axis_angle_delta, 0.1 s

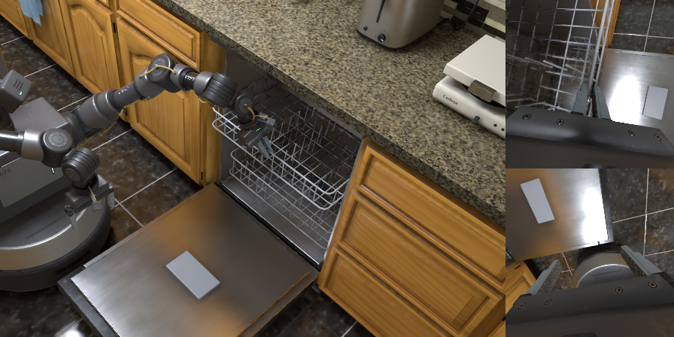R 455 41 376, 0 0 -100, 0 -100 0, 110. L 637 576 417, 42 27 -87, 0 -96 -29, 10. Camera 1345 -335 1570, -44 52 -73, 71 70 8

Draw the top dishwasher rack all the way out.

right position: 0.0 0.0 0.0
left position: 0.1 -5.6 0.1; rotation: -1.00 0.03 0.00 7.1; gripper: 0.0
